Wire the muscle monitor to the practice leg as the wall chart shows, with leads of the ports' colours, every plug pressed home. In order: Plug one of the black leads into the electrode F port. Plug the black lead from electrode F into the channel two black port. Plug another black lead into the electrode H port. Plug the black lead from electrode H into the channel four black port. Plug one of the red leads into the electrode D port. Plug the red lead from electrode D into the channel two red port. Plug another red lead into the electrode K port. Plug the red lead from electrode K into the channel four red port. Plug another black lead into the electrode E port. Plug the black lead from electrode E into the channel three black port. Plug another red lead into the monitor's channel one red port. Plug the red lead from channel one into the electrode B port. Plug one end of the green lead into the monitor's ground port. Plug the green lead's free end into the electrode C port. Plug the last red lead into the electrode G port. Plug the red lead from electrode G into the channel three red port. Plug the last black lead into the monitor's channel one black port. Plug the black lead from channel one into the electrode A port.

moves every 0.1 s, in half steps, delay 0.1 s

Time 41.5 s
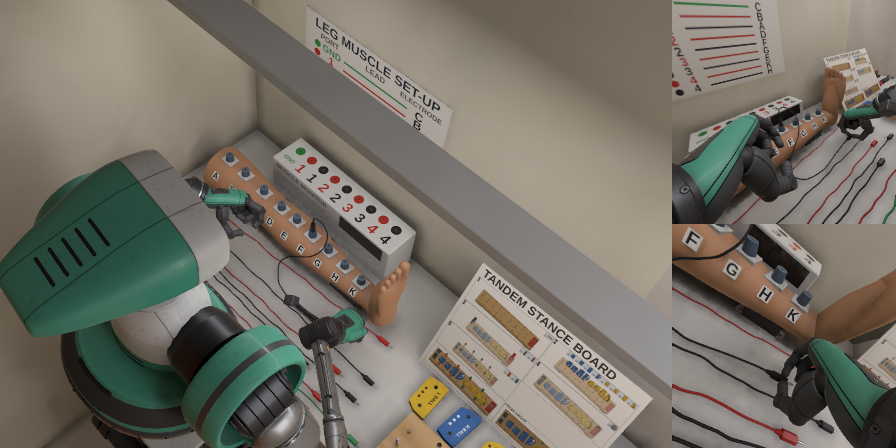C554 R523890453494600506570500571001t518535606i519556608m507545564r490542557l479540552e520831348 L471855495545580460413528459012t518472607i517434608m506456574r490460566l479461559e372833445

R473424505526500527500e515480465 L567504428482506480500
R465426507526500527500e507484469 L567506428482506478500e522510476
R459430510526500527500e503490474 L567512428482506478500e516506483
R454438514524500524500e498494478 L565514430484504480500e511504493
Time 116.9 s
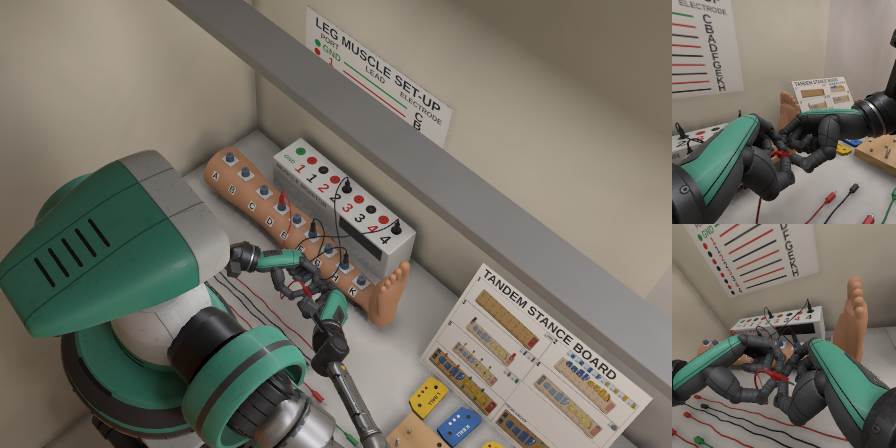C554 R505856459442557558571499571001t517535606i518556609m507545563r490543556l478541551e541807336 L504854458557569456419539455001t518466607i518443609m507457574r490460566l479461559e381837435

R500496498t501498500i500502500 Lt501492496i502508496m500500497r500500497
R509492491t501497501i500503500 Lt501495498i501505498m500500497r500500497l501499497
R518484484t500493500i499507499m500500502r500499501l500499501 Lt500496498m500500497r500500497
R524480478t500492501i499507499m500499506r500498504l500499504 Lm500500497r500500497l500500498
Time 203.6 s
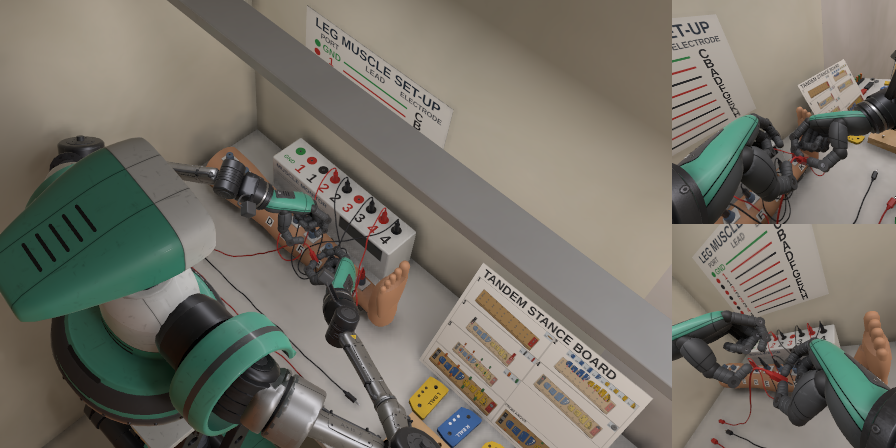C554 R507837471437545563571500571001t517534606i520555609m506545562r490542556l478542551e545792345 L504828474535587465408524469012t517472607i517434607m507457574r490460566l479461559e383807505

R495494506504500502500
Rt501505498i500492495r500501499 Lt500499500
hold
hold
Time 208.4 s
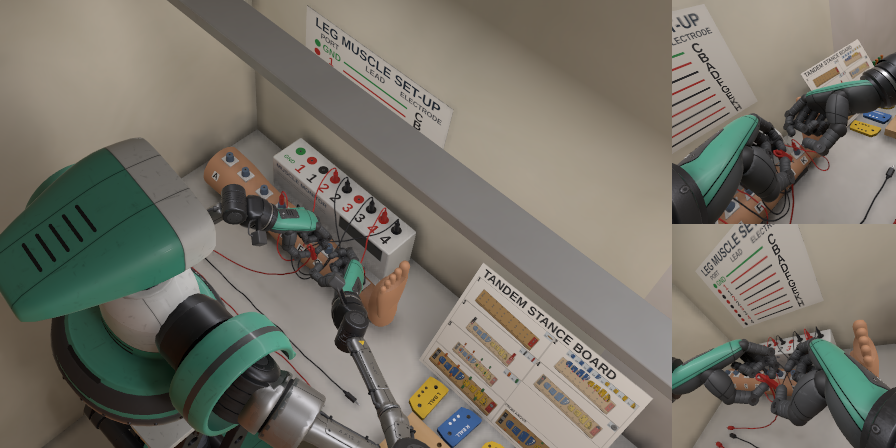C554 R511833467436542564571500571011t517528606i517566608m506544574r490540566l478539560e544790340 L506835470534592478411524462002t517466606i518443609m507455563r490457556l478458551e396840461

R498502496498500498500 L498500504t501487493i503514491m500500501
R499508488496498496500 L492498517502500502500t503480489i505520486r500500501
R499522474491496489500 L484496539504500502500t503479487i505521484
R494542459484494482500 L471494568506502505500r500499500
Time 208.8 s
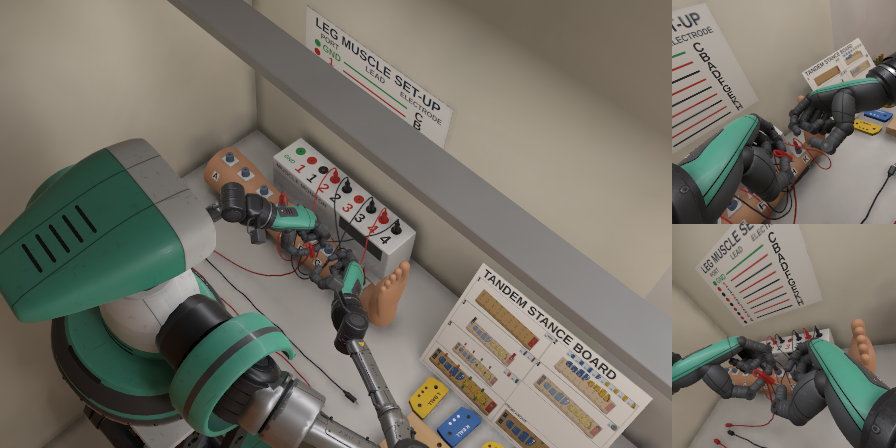C554 R511834465436545563570500571011t517528606i517566608m506544574r490540566l478539560e544789340 L505835473533592479410524462001t517465606i518444609m507455563r490457556l478458551e395840461

R489558449478492476500 L463492589507502507500t503479487i505522484m500500499
R481570446477492472500 L460492603507502507500r500500499
R477576446477492470500 L461494607507502507500e483480547
R473578447475490469500 L465498609509502507500t503478486e488480545
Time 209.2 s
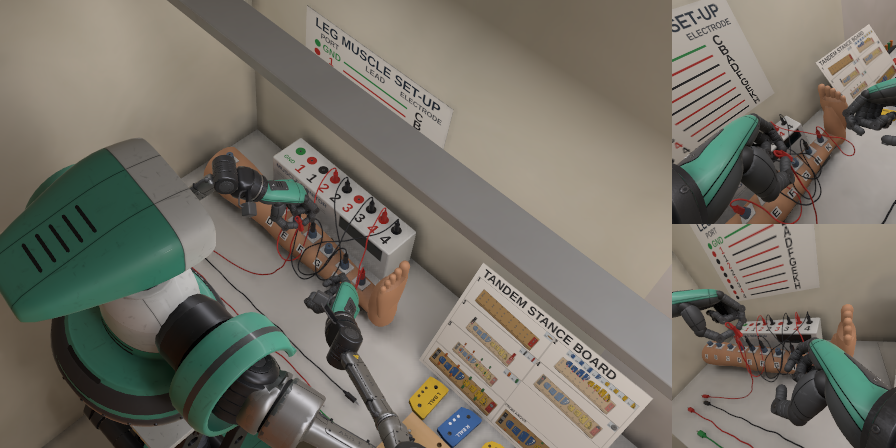C554 R509847455443564552567499575011t517528606i517566608m506544574r490540566l478539560e544785337 L498834491529594483409522465001t518465606i519444609m507455563r490457556l478458551e392837470

R475578449475490471500 L469500610509502507500i505522483
R474576453475492471500e504514517 L475502610509502507500
R476568457478494476500e504514518 L483506613509502507500
R483548470484494482500 L489510613509502509500
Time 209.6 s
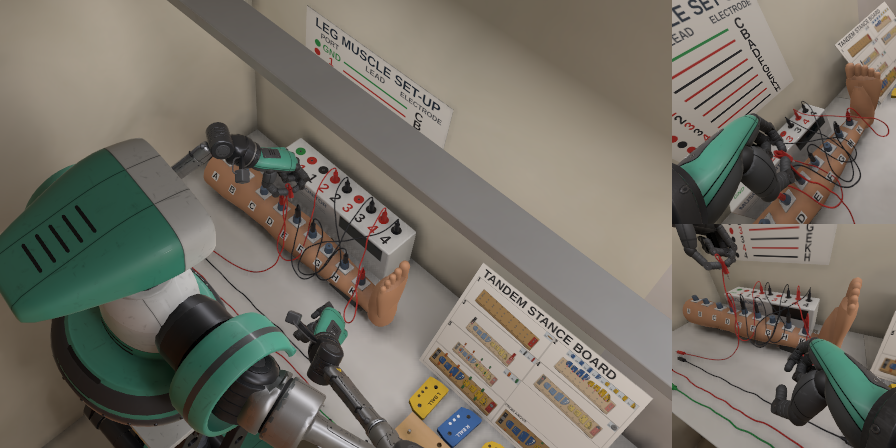C554 R504864444455582536562499579011t517528606i517566608m506544574r490540566l478539560e544787338 L492834514524596489407519468001t518465606i519444609m507455563r490457556l478458551e390832480

R490530483491496489500 L497514612509502509500
R495514491 L505520611509502507500
R498504498498500498500 L516526608511502507500
L524534603511500507500
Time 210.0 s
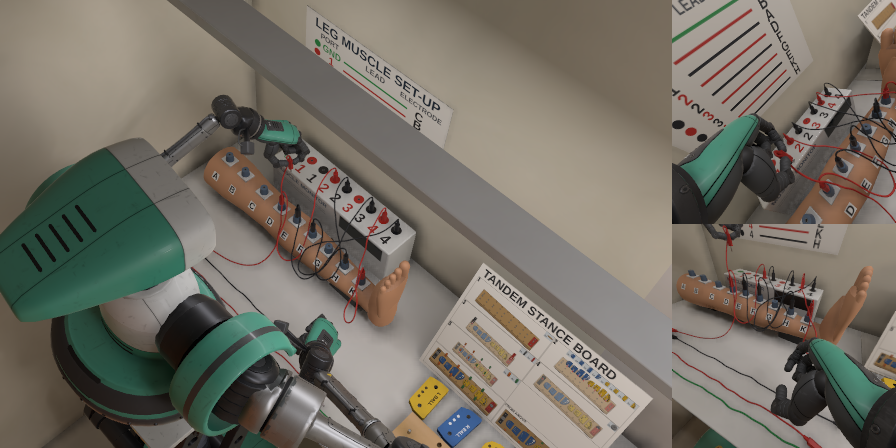C554 R502870440460586531560499580011t517528606i517566608m506544574r490540566l478539560e544789340 L492838537519598494406516471001t518465606i519444609m507455563r490457556l478458551e394826490

L533542598511500507500
L540554588509502507500
L541560576510502505500
L537566556510502505500
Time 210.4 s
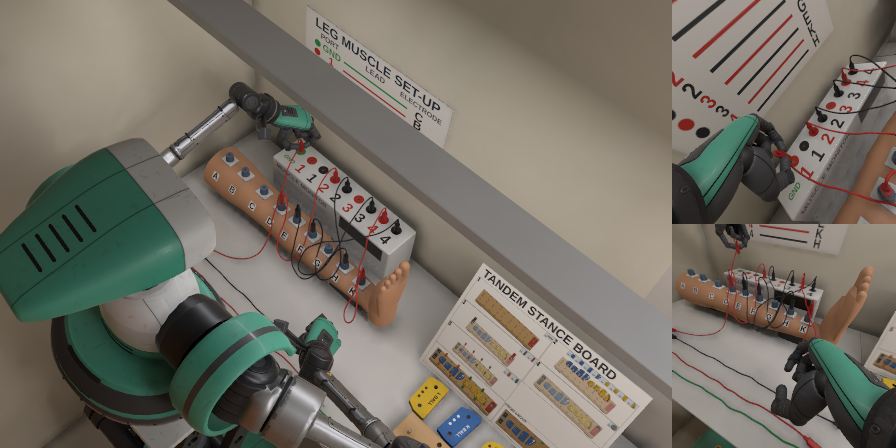C554 R502870440460587530560500580011t517528606i517566608m506544574r490540566l478539560e544789341 L498847557513599500405513473001t518465606i519444609m507455563r490457556l478458551e405820498

L527560535
L517542516506500503500
L508522503
L502510498
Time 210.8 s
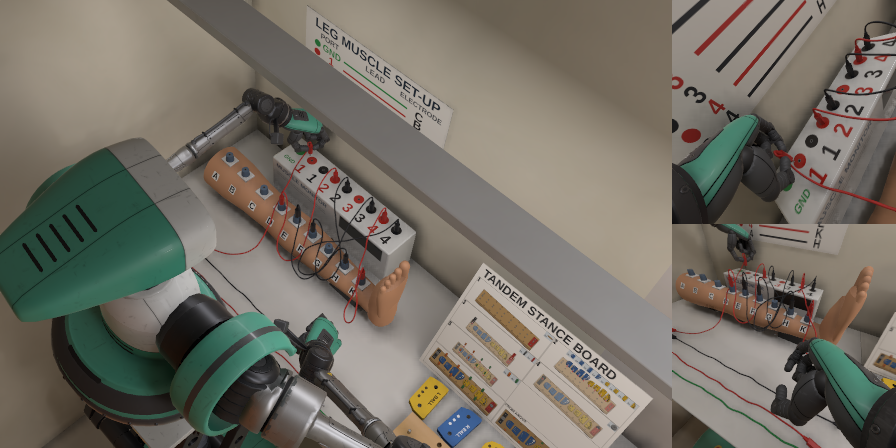C554 R502870440460587530560500580011t517528606i517566608m506544574r490540566l478539560e544789341 L503858564511599503404511474001t518465606i519444609m507455563r490457556l478458551e415816499

L500504498
hold
hold
L502508496t503477485i505523482
L507514493498502498500t503476484i505524481
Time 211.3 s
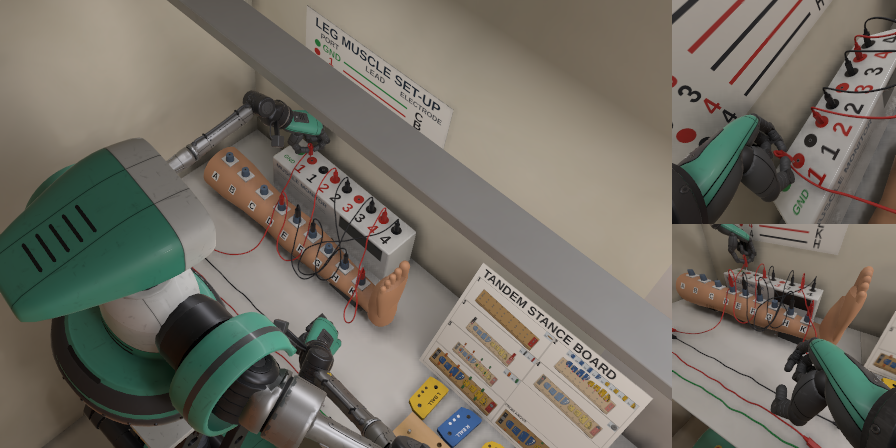C554 R502870440460587530560500580011t517528606i517566608m506544574r490540566l478539560e544789341 L503858563511599504404512474001t518465606i519444609m507455563r490457556l478458551e415817499

L507514495
L504508500498500500500i505524480
L502504504
L502506504
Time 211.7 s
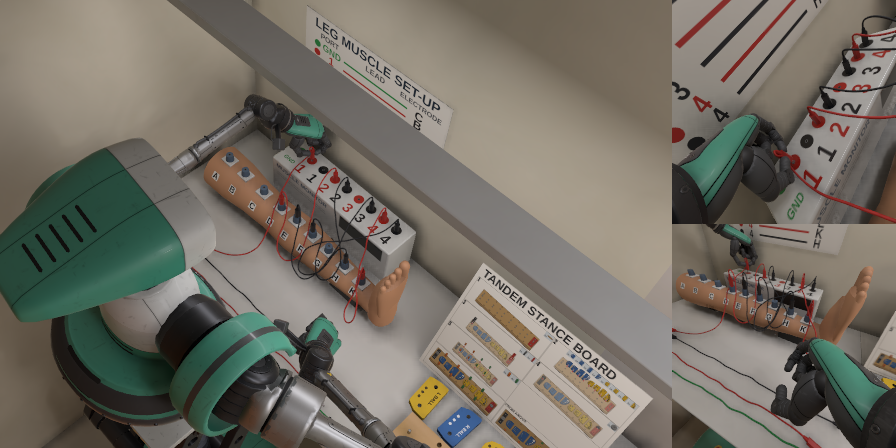C554 R502870440460587530560500580011t517528606i517566608m506544574r490540566l478539560e544789341 L504861563512599503404512474001t517465606i519444610m507455563r490457556l478458551e416817499

L502506500
L500510498
L500512498
R500500500 L498516500
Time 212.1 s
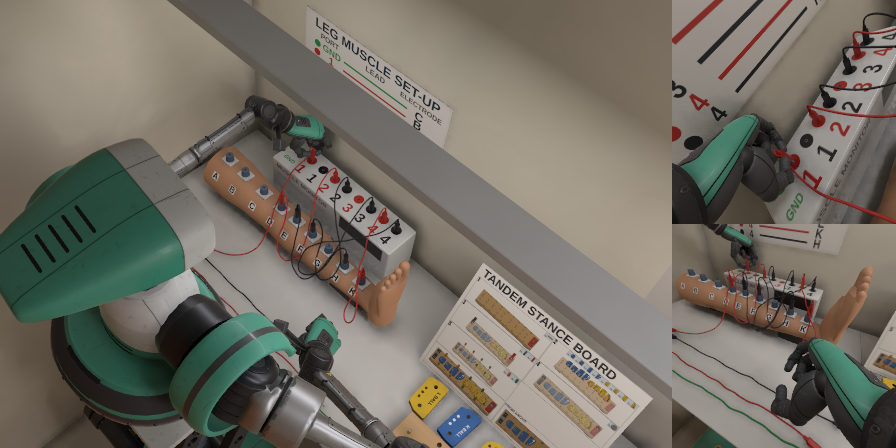C554 R502870440460587530560500580011t517528606i517566608m506544574r490540566l478539560e544789341 L505862563512599503404512474001t517465606i519444610m507455563r490457556l478458551e417817499

hold
hold
hold
L500516500
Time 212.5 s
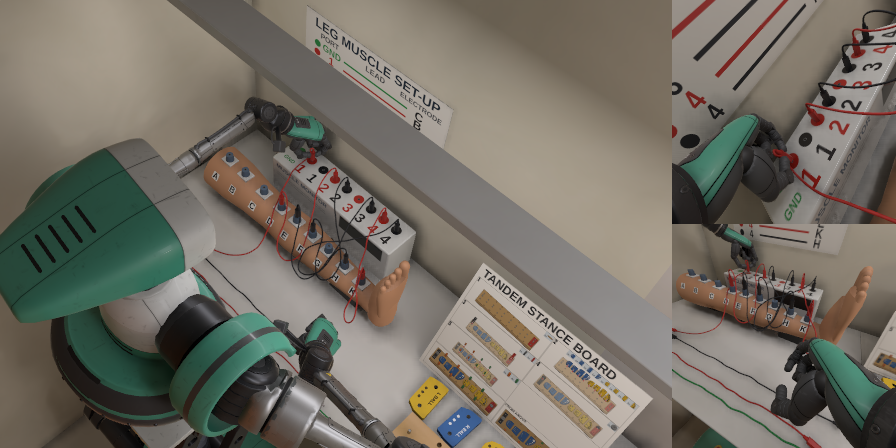C554 R502870440460587530560500580011t517528606i517566608m506544574r490540566l478539560e544789341 L504863563512599503404512474001t517465606i519444610m507455563r490457556l478458551e417817498

L500526500
L498534498
L498540498
L500540500
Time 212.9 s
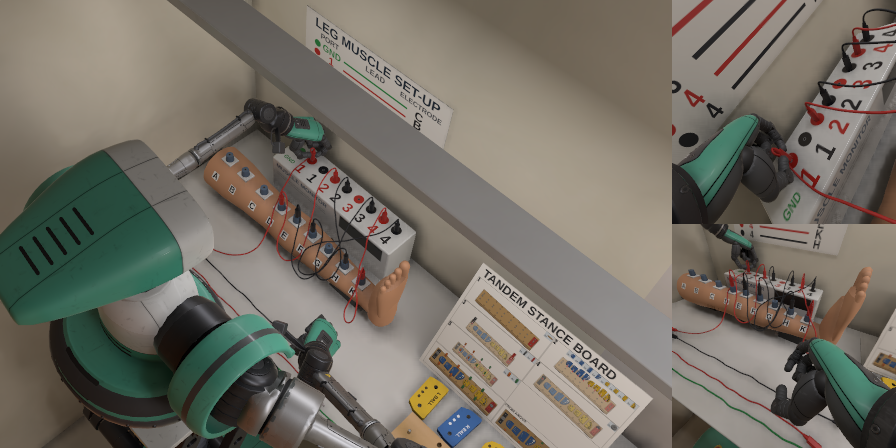C554 R502870440461587530560499580011t517528606i517566608m506544574r490540566l478539560e544789341 L504864563513599504404514474000t516464604i519442610m507455562r490457556l478458551e417817498

L500536500
L500528500t504478489
L500520500
L500518500
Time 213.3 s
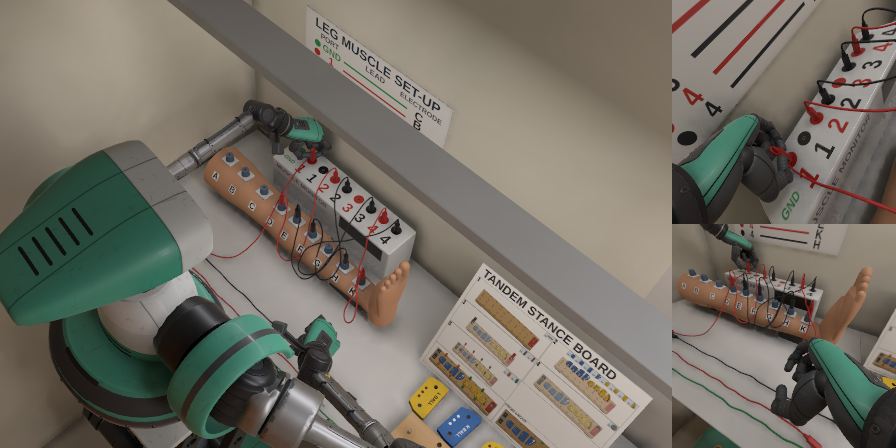C554 R502870440461587530560499580011t517528606i517566608m506544574r490540566l478539560e544789341 L504864563513599504404514474000t516463602i519442610m507455562r490457556l478458551e417817498

hold
hold
L502516500
L502510500
L502502500t504479490i505526481
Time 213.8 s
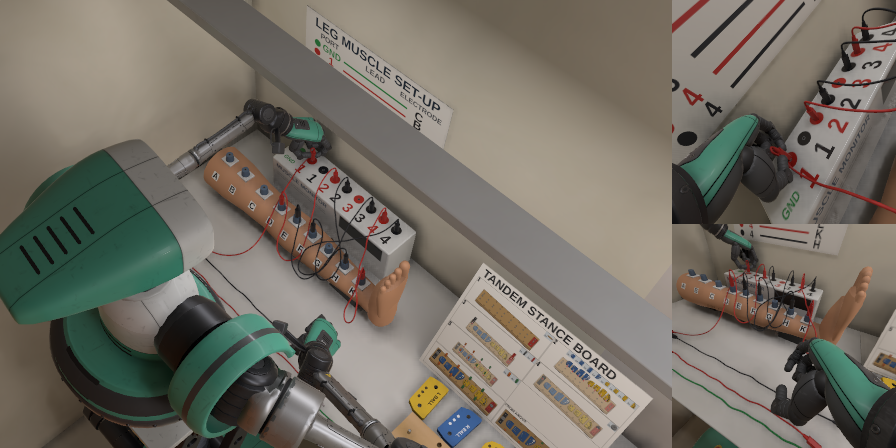C554 R502870440461587530560499580011t517528606i517566608m506544574r490540566l478539560e544789341 L504864563513599503404513474000t516463603i519442610m507455563r490457556l478458551e417817498

L500500500t504485494i504519486m500501503r500501502l500501501
Lt502498501i501505494m500501506r500501504l501501503
Lt501507504i499494497m500501510r500503507l501503506
Lt501509504i499492497m499500510r500502507l501502507
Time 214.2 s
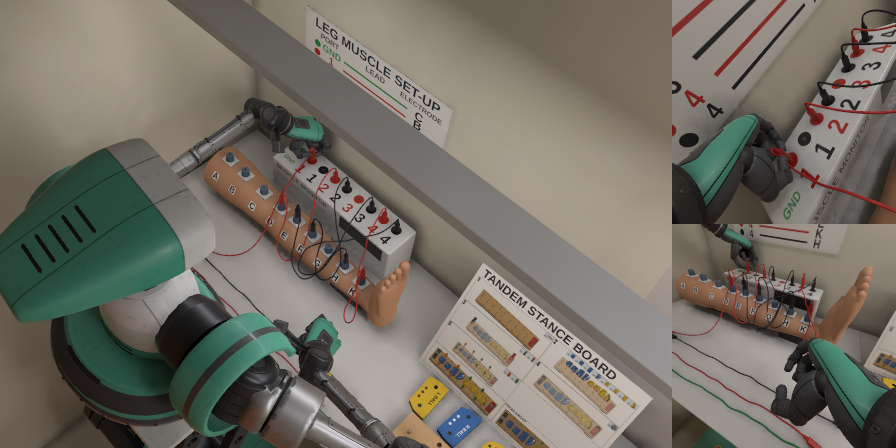C554 R502870440460587530560500580011t517528606i517566608m506544574r490540566l478539560e544789341 L504863563512599503404512474000t517464603i518442610m507456565r490458558l478459552e416817498

Lt501509503i499492498m499500505r500501505
Li500496500m500500503
Li500500501m500500501r500500502
Li500501501r500500501
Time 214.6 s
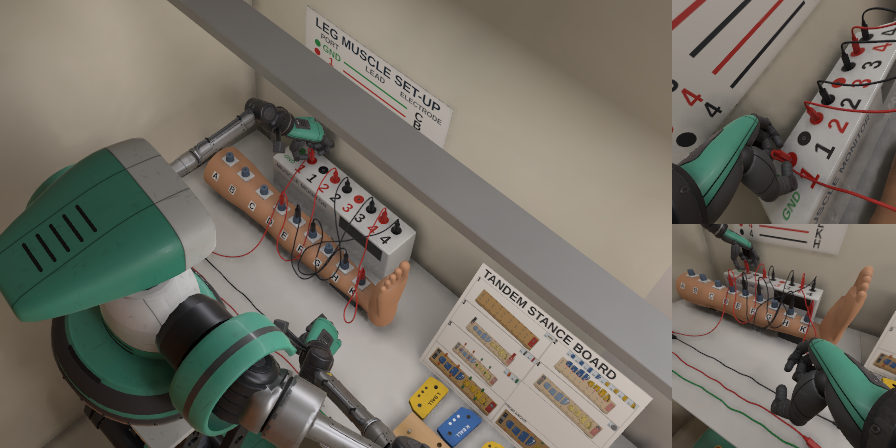C554 R502870440460587530560500580011t517528606i517566608m506544574r490540566l478539560e544789341 L504864563512599503404512474013t518473607i518433607m506457574r490460565l479461559e417817498

Lt500501500
Lt500499500m500500499
Lt500498499
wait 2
L500498500500502502500
L500498500500506504500
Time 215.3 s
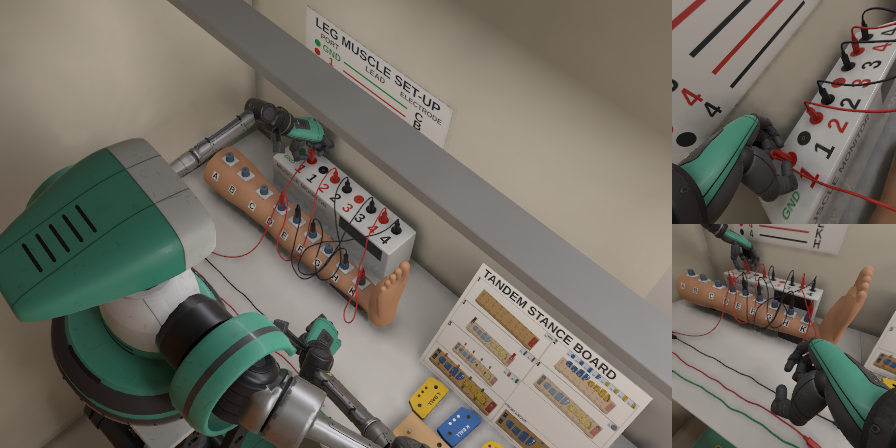C554 R502870440460587530560500580011t517528606i517566608m506544574r490540566l478539560e544789341 L504864563512599503404512474012t518472606i518434608m506457574r490460566l479461559e417817498

L502496500497510508500
L502496502497516514500i500501500
L502496502498516516500t500496500i501505500
L502496502499512512500
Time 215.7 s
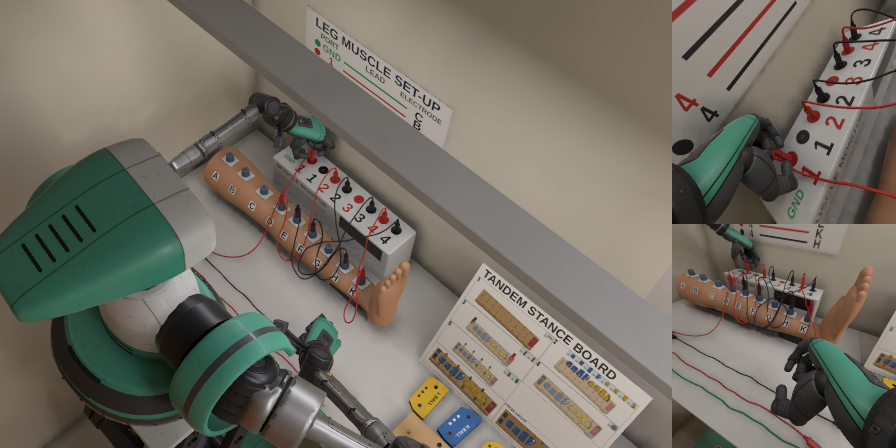C554 R502870440460587530560500580011t517528606i517566608m506544574r490540566l478539560e544789341 L504863563505600500402505482011t518472606i518435608m506457574r490460566l479461559e420814500

L502496500499508508500t499496500i500505500
Lt500497500i500505500
Lt500498500i500505500
Lt500498500i500500499
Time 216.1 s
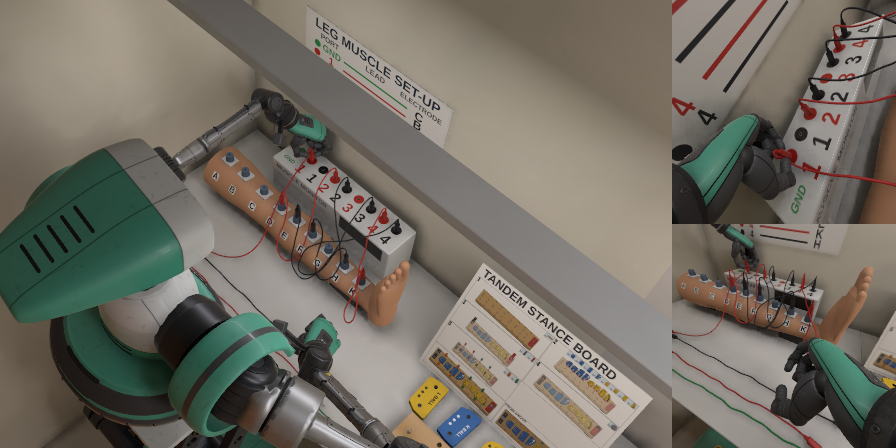C554 R502870440461587530560500580011t517528606i517566608m506544574r490540566l478539560e544789341 L503863563501600500401501486004t518467607i518441608m506457574r490460566l479461559e422811502

Lt500497500i500499499
Lt500496500
Lt500496500
hold
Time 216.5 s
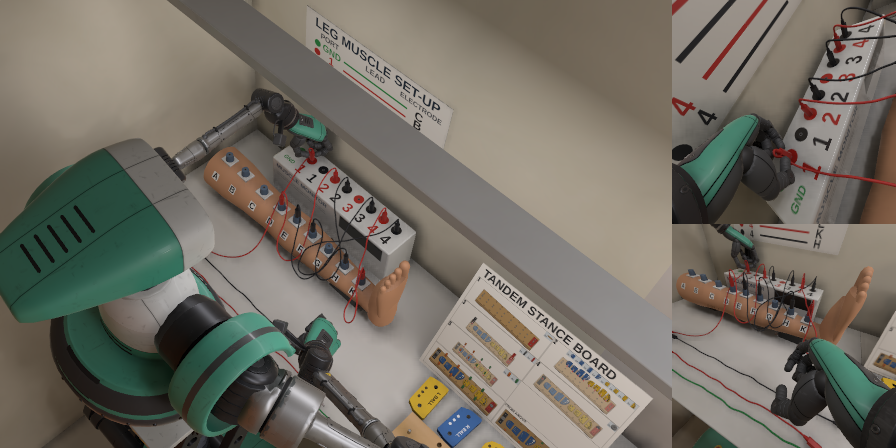C554 R502870440461587530560500580011t517528606i517566608m506544574r490540566l478539560e544789341 L503863563501600501401501486002t517465607i518439608m506457574r490460566l479461559e422811502

Lt500497500
hold
Lt500500499
Lt501497497i501506497m500500499r500500499
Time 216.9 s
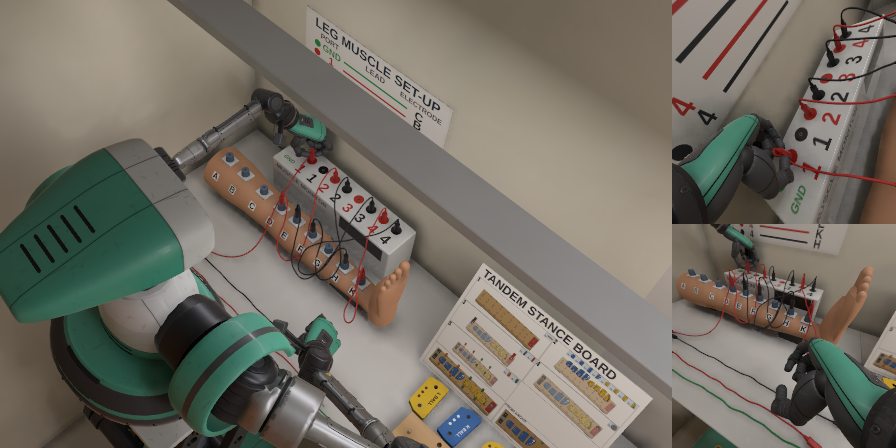C554 R502870440461587530560500580011t517528606i517566608m506544574r490540566l478539560e544789341 L503863563501600501401501486001t517464607i518439608m506457574r490460566l479461559e422811502

Lt502489493i502513493m500500497r500500497l500499498
L506502503t503481488i504519488m500500497l500500497
L506508501t503478484i505521485m500500497r500500497l501500497
L504514500t503478485m500500497r500500497l501500498
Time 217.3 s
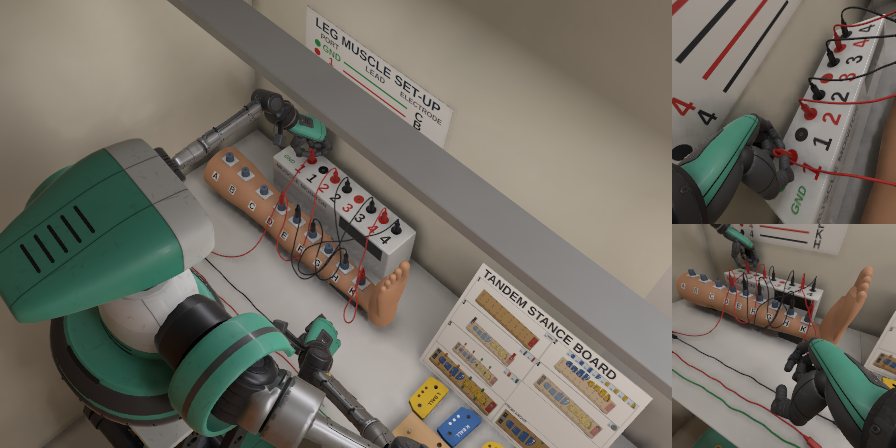C554 R502870440461587530560499580011t517528606i517566608m506544574r490540566l478539560e544789341 L503863563502600501401502486000t518463605i518440607m506457571r490460563l479461557e422811501

L502520500t503479486m500500497r500500497l501499498
L500528500m500500497r500500497l500500498
L500534498m500500497r500500497l500500498
L500534498m500500497l500500498
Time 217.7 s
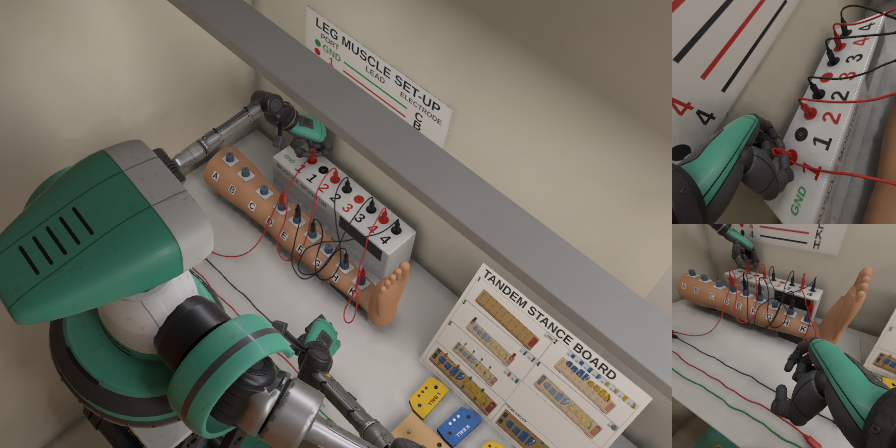C554 R502870440461587530560499580011t517528606i517566608m506544574r490540566l478539560e544789341 L503864563502600502401502486000t518463604i518440607m506457567r490460560l479460554e422811501

L500530498m500500497r500499498l500499498
L500522498m500499498r500499498
L500514498m500499498l500499499
L500510498m500499499r500499499l500499499
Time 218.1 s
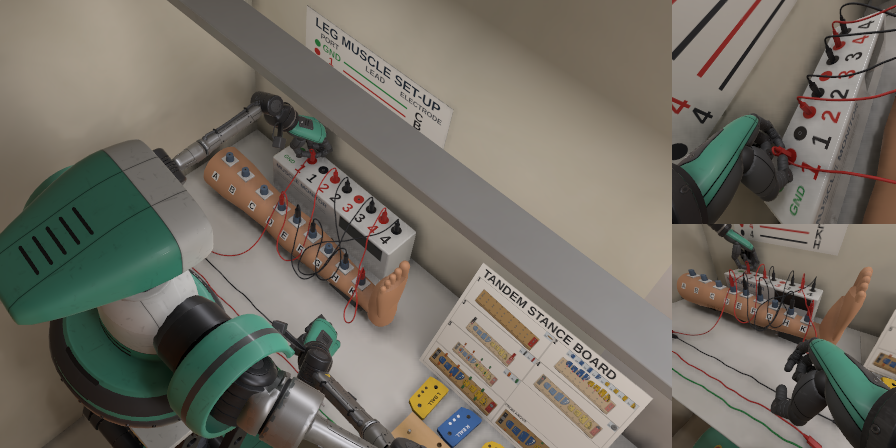C554 R502870440461587530560499580011t517528606i517566608m506544574r490540566l478539560e544789341 L503865563502600502401502486000t516463603i518440607m506456564r490459557l479460552e423811501

L500508498m500499499
hold
Lr499499499
hold
hold
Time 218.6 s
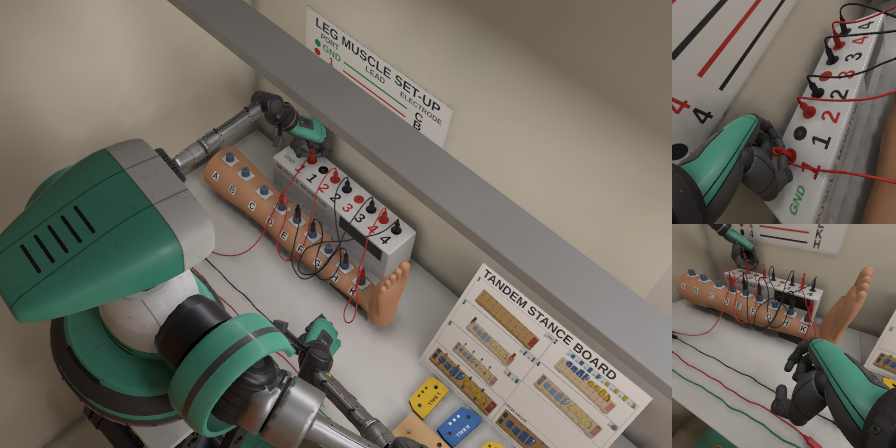C554 R502870440460587530560499580011t517528606i517566608m506544574r490540566l478539560e544789341 L503865563501600502401502486000t516462604i518440607m506455563r490458556l478459551e422811501

L502502500
L502500500t504482490i504519488m500500501r500499500
Lt503492497i502510494m500501505r500500503l500500503
Lt502504502i500499499m500502510r500502508l501502507
Lt501510504i499494500m500500508l500501505
Lt501511504i499493500r500501503l500501503
